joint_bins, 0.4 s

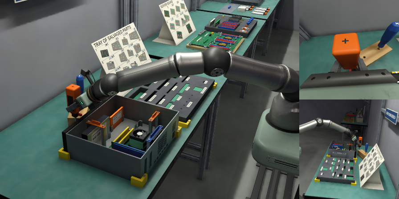R joints -44 65 -30 53 -12 23 52, 810 358 139, 79 -1 -62, -2 -100 0, 42. Torso joints 501. Base. Camera 93 1262 800, 35 -80 -49, -91 -42 3

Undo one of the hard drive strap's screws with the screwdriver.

118 122 120 145 126 120 134 74 128 128 128 128
